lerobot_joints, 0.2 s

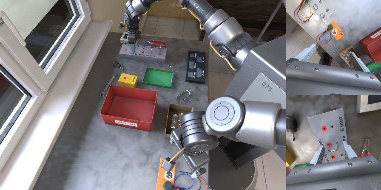R joints -24 117 -35 79 -32 33 -47, 294 -772 66, 0 -1 -100, -61 -79 1, 58. L joints 144 -9 -132 100 -29 45 -156, 457 -17 258, 0 0 -100, 0 -100 0, 110. Torso joints 651. Camera 623 72 846, -22 -51 -83, -90 44 -4
{"right_j1.pos": -24.3, "right_j2.pos": 116.9, "right_j3.pos": -34.6, "right_j4.pos": 79.4, "right_j5.pos": -31.7, "right_j6.pos": 33.1, "right_j7.pos": -46.6, "right_grip.pos": 53, "left_j1.pos": 144.2, "left_j2.pos": -9.4, "left_j3.pos": -131.9, "left_j4.pos": 100.1, "left_j5.pos": -29.2, "left_j6.pos": 44.6, "left_j7.pos": -155.9, "left_grip.pos": 100, "t1.pos": 651.3}

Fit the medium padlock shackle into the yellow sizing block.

{"right_j1.pos": -24.4, "right_j2.pos": 116.8, "right_j3.pos": -34.6, "right_j4.pos": 79.3, "right_j5.pos": -31.7, "right_j6.pos": 33.2, "right_j7.pos": -46.6, "right_grip.pos": 17, "left_j1.pos": 144.2, "left_j2.pos": -9.4, "left_j3.pos": -131.9, "left_j4.pos": 100.1, "left_j5.pos": -29.2, "left_j6.pos": 44.6, "left_j7.pos": -155.9, "left_grip.pos": 100, "t1.pos": 651.3}
